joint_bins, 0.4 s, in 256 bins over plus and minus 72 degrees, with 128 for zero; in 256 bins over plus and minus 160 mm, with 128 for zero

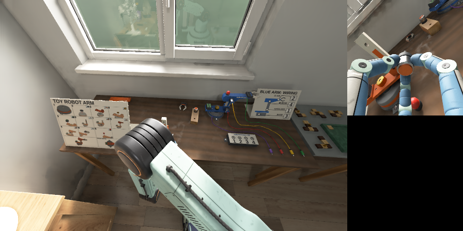R joints -58 57 123 -108 96 -18, 369 254 99, 97 -25 -7, -15 -33 -93, 20, tips 0 -17 146, 16 9 146, -16 10 146. Torso joints 202. Base. Camera 52 215 724, 62 4 -78, 6 -100 0

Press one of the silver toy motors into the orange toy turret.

129 136 128 109 135 152 9 128 128 128 128 127 128 127 127 128 128 128 128 128
